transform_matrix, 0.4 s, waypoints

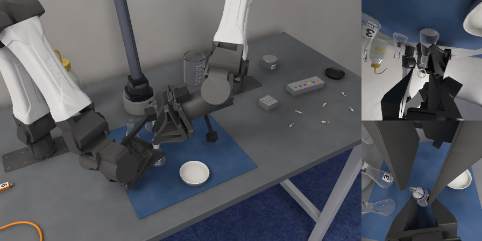R 237 -47 38, -15 71 -69, 98 22 1, 28. L 238 -47 90, -34 -87 -37, 93 -36 0, 39. Camera 758 -254 623, -67 35 -66, 46 89 0
right matrix: -0.159 0.975 -0.154 0.237 0.674 0.221 0.705 -0.047 0.722 0.008 -0.692 0.038; gripper: 0.028
left matrix: 0.132 0.933 -0.336 0.238 0.346 -0.361 -0.866 -0.047 -0.929 -0.002 -0.370 0.090; gripper: 0.039

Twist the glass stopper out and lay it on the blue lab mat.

right matrix: -0.159 0.975 -0.155 0.236 0.674 0.221 0.705 -0.047 0.722 0.008 -0.692 0.038; gripper: 0.018
left matrix: 0.129 0.935 -0.331 0.239 0.347 -0.356 -0.868 -0.047 -0.929 -0.003 -0.370 0.090; gripper: 0.009
